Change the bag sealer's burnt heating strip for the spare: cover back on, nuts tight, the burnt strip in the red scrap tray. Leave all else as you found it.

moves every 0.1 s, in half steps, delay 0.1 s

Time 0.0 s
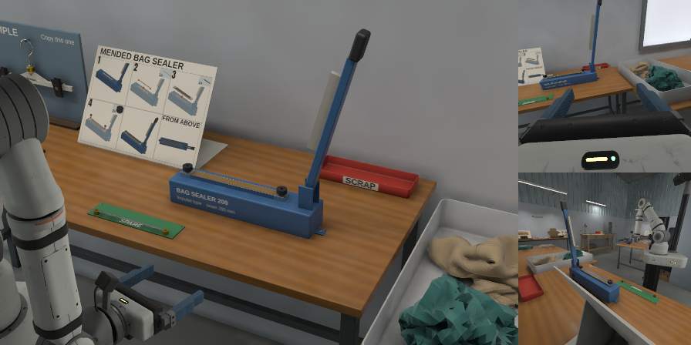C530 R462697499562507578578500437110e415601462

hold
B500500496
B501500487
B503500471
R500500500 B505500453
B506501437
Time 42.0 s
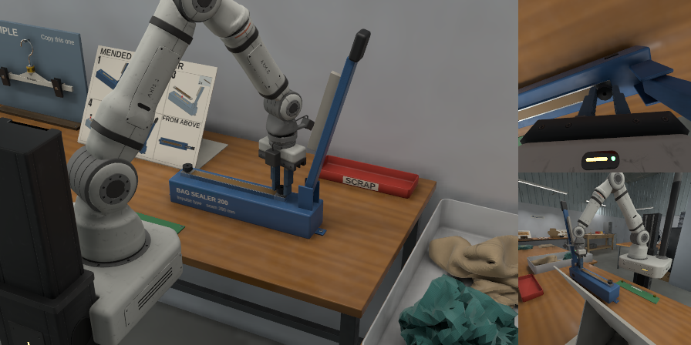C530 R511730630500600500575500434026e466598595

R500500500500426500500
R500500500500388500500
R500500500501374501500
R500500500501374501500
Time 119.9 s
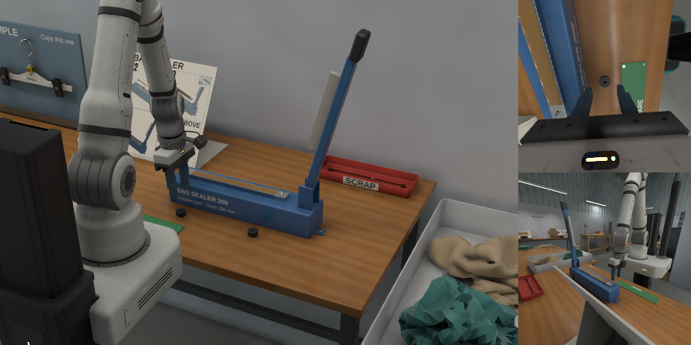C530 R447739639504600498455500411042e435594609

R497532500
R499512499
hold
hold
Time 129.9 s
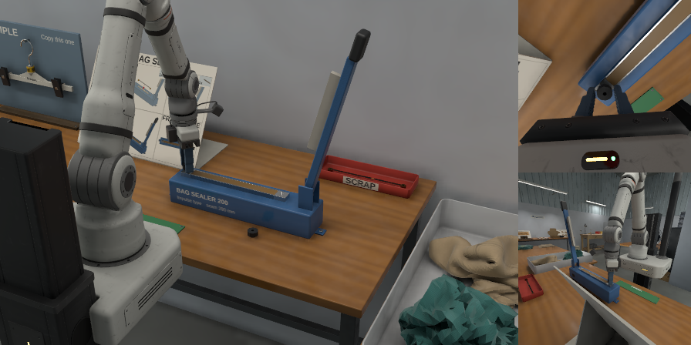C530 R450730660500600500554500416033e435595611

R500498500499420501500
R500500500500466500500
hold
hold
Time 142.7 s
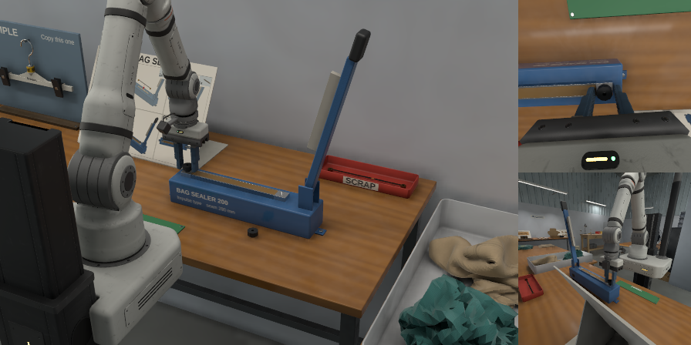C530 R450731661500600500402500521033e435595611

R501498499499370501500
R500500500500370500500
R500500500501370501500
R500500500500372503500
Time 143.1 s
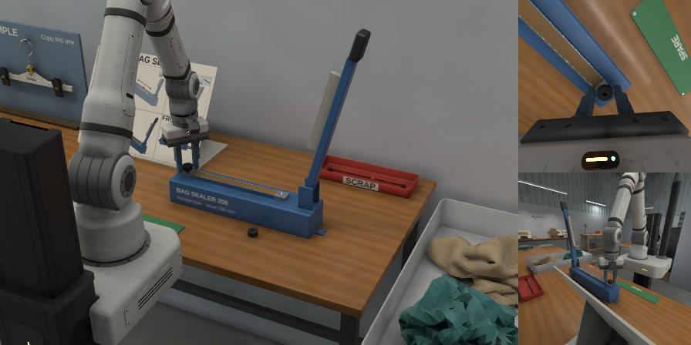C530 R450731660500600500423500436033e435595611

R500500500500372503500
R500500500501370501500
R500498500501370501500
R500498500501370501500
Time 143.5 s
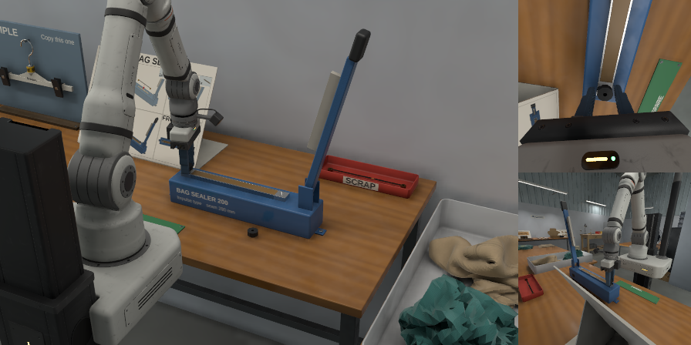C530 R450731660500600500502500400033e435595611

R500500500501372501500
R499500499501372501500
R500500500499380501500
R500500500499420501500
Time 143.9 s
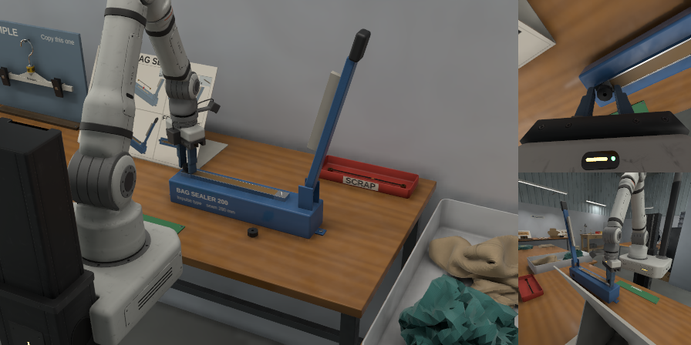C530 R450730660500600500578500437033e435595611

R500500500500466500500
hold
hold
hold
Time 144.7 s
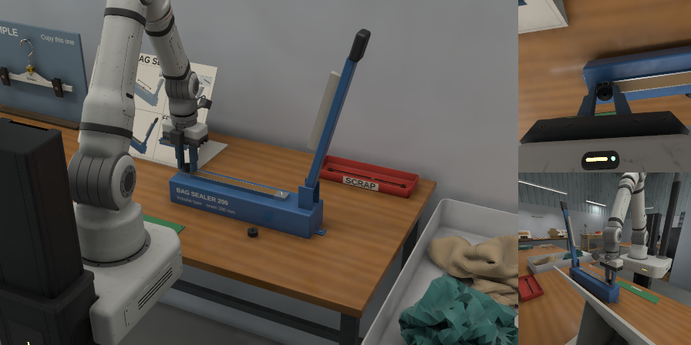C530 R450731660500600500587500450026e435595611

R500500500
hold
R500500500500528500500
R500500500500576500500
R500500500500612500500
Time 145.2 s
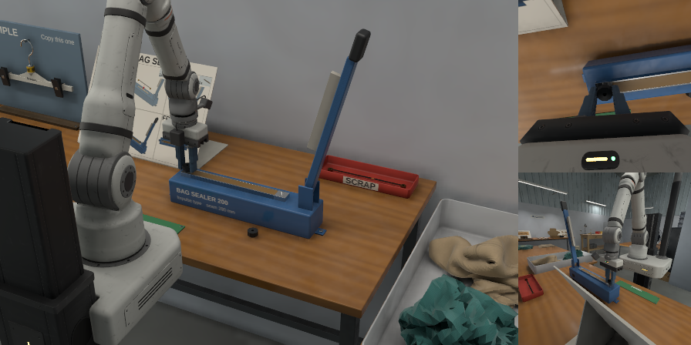C530 R450731660500600500580500439026e435595611

R500500500499626499500
R500500500500628497500
R500500500500630497500
R500500500499630499500
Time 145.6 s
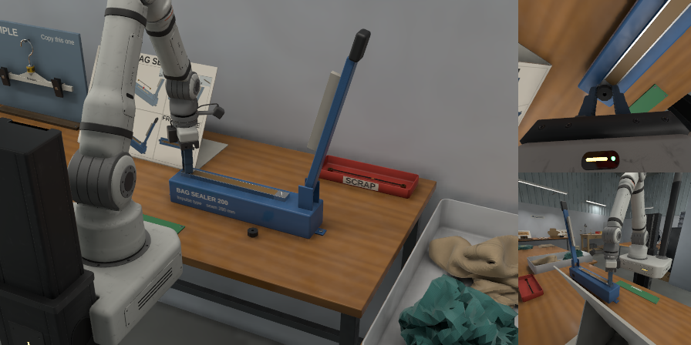C530 R450731660500600500505500400026e435595611

R500500500499630499500
R500500500499628499500
R500500500499628499500
R500500500499630499500
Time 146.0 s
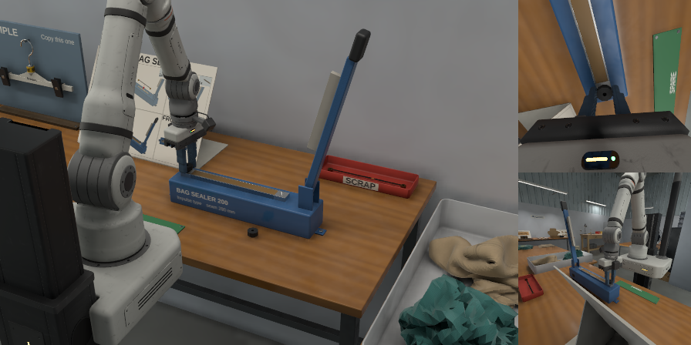C530 R450731660500600500425500433026e435595611

R500500500499630499500
R500500500499630499500
R500500500499630499500
R500500500499630499500
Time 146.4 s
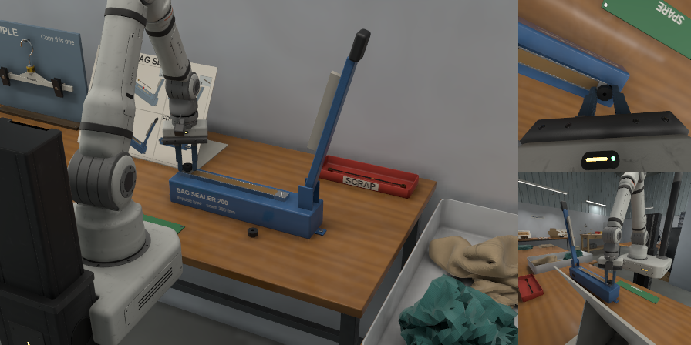C530 R450731660499600500402499518026e435595611

R500498500499628499500
R500498500497628497500
R500498500497630497500
R500498500498630496500
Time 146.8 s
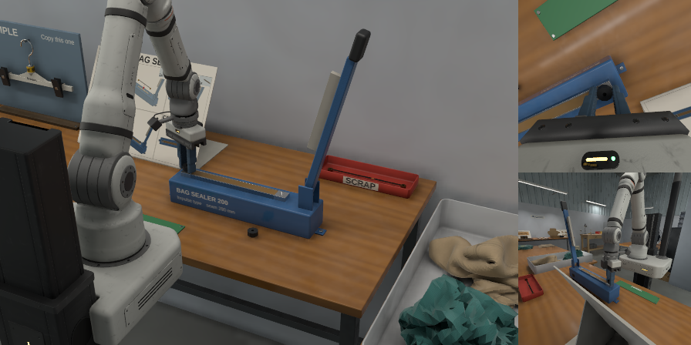C530 R450731660499600500452500588026e435595611

R500498500500630497500
R500498500500628497500
R500498500499628499500
R500498500499630499500
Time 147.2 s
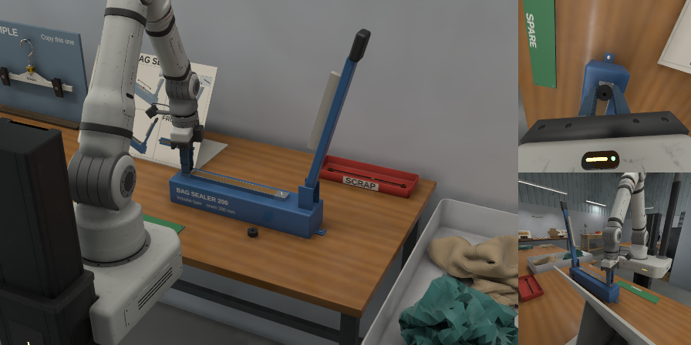C530 R450731660500600500539500592026e435595611

R500498500499630499500
R500498500499630499500
R500498500499628499500
R500498500499602499500
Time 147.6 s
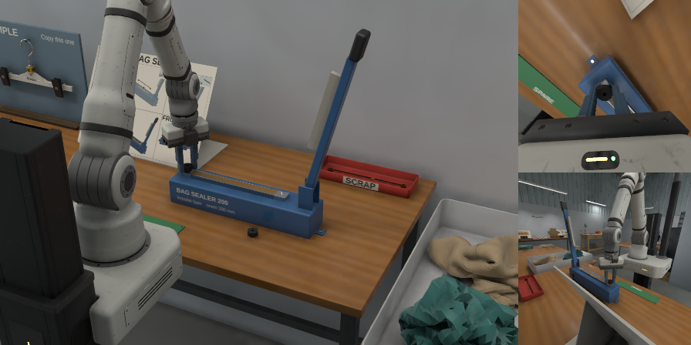C530 R450731660499600500596501527026e435595611

R500498500499556499500
hold
hold
hold
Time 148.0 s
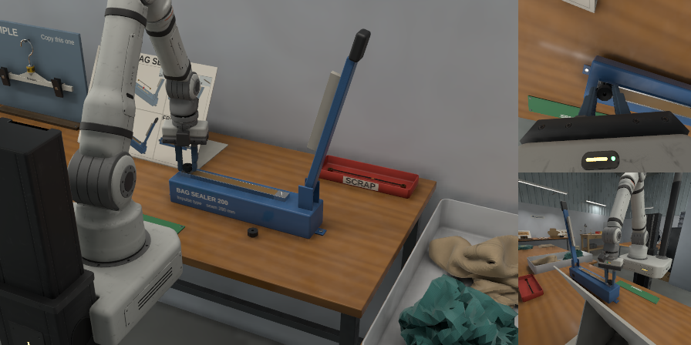C530 R450731660499600500600501492026e435595611

hold
hold
R500496500
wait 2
R500496500501498499510
R500496500500490500507
R500496500500452500500
R500498500500410500500
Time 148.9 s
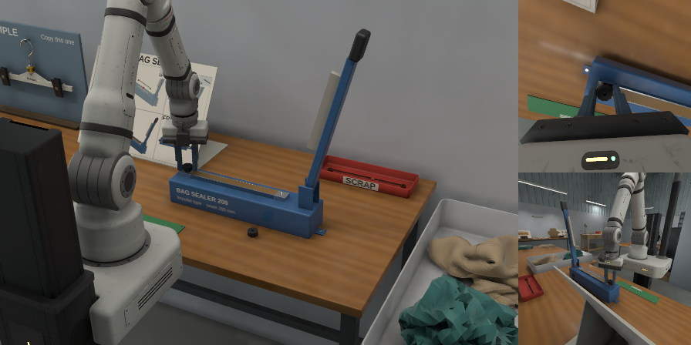C530 R450730661499600500600501497035e435595611

R500500500500386500500
R499500499500380500500
R499500499500378503500
R500500500500378503500
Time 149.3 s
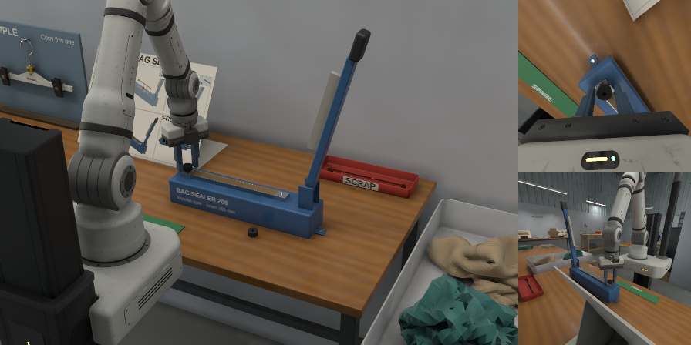C530 R450730660500600500573500568033e435595611

R500500500500378503500
R500500500501378501500
R500500500501378501500
R500500500500378500500
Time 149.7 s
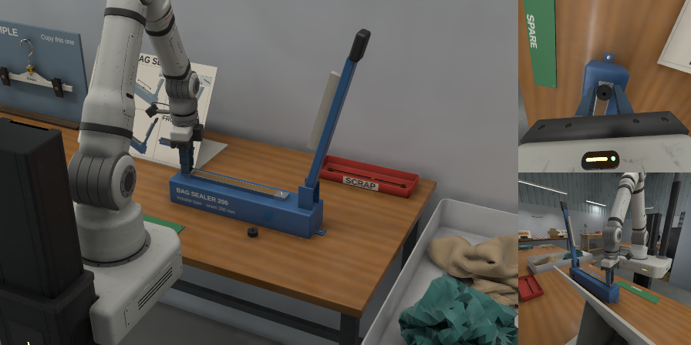C530 R450730661500600500497500600033e435595611

R500500500499380501500
R499500499499378501500
R501500499500378503500
R500500500501378501500
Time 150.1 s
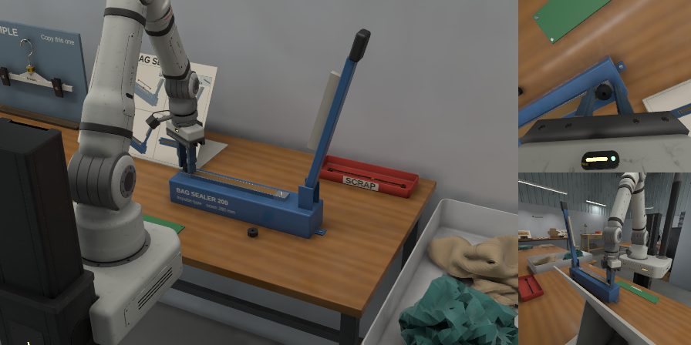C530 R450730660500600500423500564033e435595611

R500500500501380501500
R500498500500378503500
R500498500499378501500
R500500500500378500500
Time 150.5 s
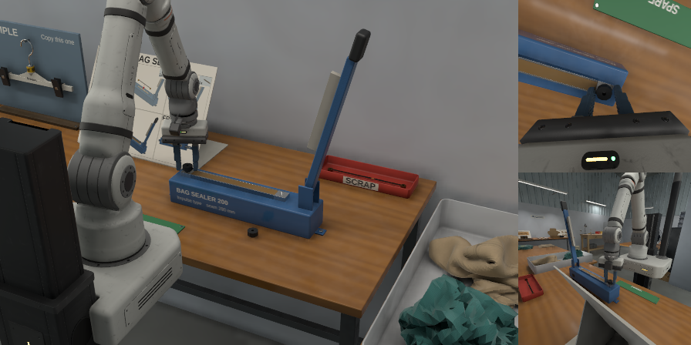C530 R450730661499600500401499485033e435595611

R500500500501378501500
R500500500500378503500
R501500499500378503500
R500500500501378501500
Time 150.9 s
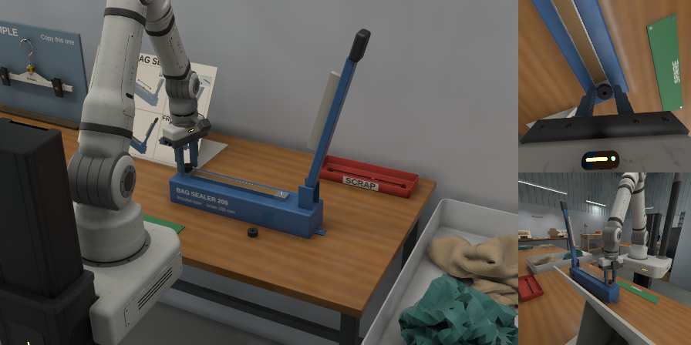C530 R450730661499600499446499416033e435595611

R500498500501378501500
R500498500501378501500
R500500500501378501500
R500500500501386501500
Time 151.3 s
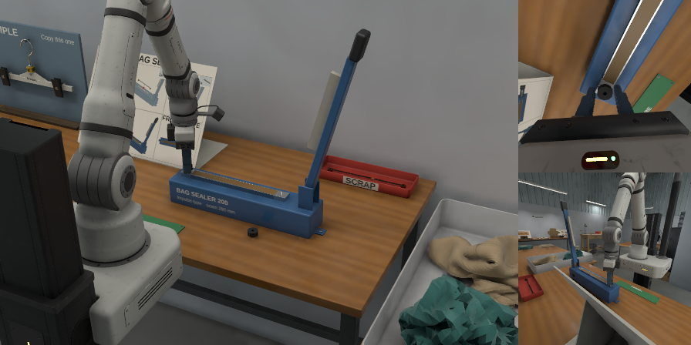C530 R450730661500600500527500404033e435595611

R499500499500426500500
R499500499500470500500
R500500500
R500500500500500500500
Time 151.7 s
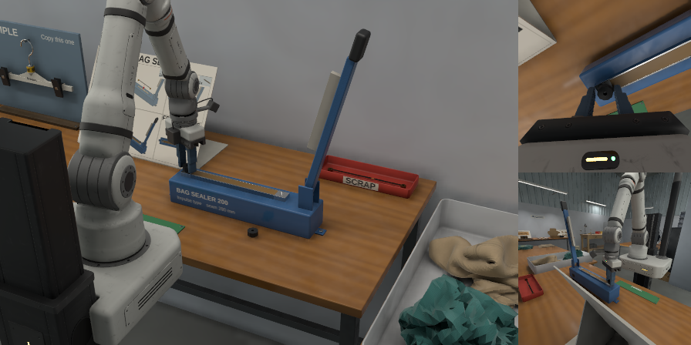C530 R450730660500600500566500425033e435595611

hold
R500500500500500500484
hold
hold
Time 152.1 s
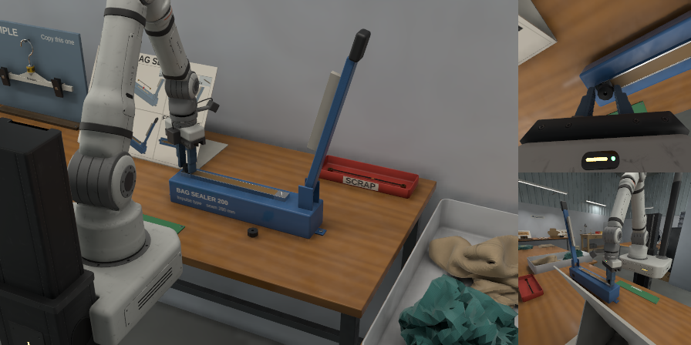C530 R450730661500600500566500425032e435595611

hold
hold
hold
R500498500500526500500
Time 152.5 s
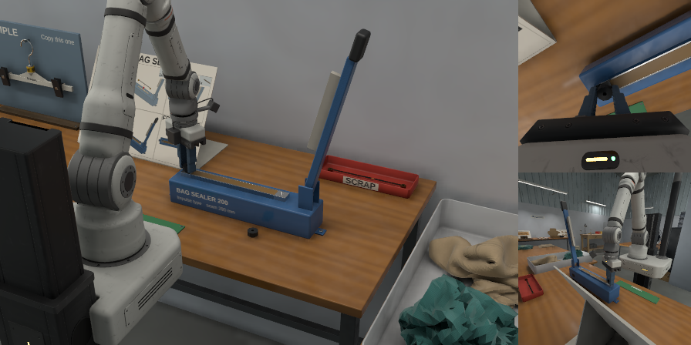C530 R450730660500600500566500425026e435595611

R500498500500570500500
R500498500500606497500
R500500500500620497500
R500500500499622499500
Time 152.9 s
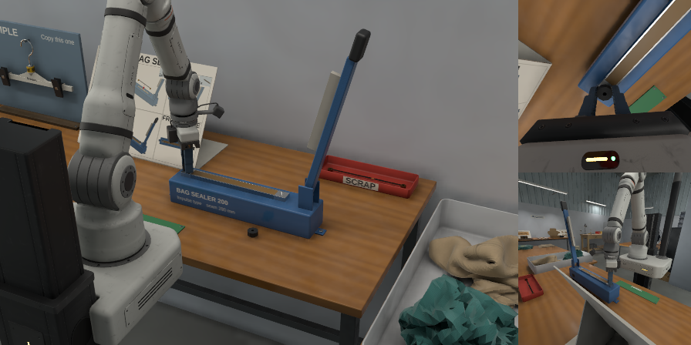C530 R450730660500600500510500400026e435595611

R500500500499622499500
R500500500499622499500
R500500500499622499500
R500500500499622499500
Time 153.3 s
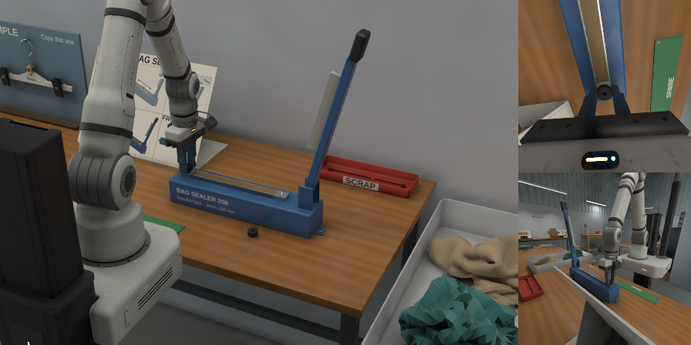C530 R450730660500600500432500427026e435595611

R500500500499622499500
R500500500499622499500
R500500500499622499500
R500500500499622499500
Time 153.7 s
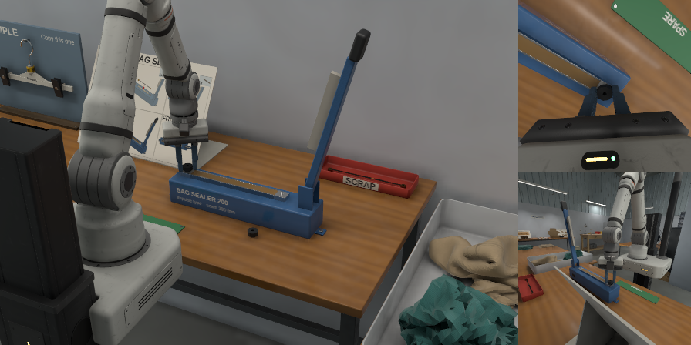C530 R450730660499600500400499503026e435595611

R500500500500622497500
R500500500500622497500
R500500500497622497500
R500500500499622499500
